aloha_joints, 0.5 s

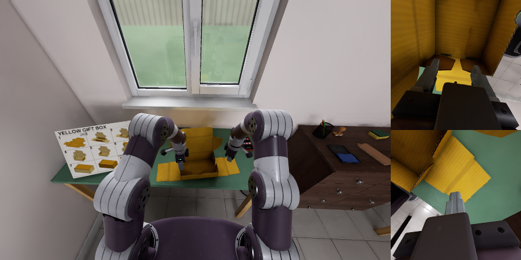R joints 1 43 -4 107 1 33 -59, 475 -192 839, 0 1 -100, 85 -53 0, 0. L joints -13 30 24 94 -1 31 -71, 455 99 824, 2 0 -100, -100 -9 -2, 67. Torso joints 631. Base. Camera 23 2 1511, 72 2 -69, 3 -100 0
[-0.227, 0.515, 0.428, 1.634, -0.015, 0.548, -1.239, 0.71, 0.011, 0.754, -0.062, 1.868, 0.017, 0.579, -1.035, 0.00, 0.631, 0.000, 0.000, 0.000]

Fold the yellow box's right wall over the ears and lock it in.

[-0.222, 0.534, 0.433, 1.625, 0.002, 0.540, -1.258, 0.71, 0.172, 0.901, -0.038, 1.718, 0.009, 0.557, -0.462, 0.00, 0.630, 0.000, 0.000, 0.000]
